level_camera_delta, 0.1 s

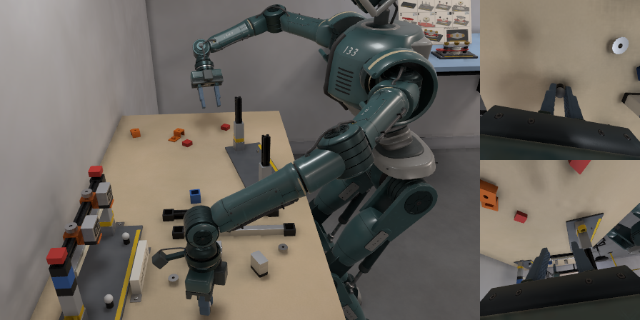R -110 594 1405, 17 76 -63, 96 0 27, 44. L -78 712 613, 0 100 -1, 16 1 99, 17. Base. Camera 734, -1 51 86, 100 1 0

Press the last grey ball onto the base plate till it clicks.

L500497500500500500483
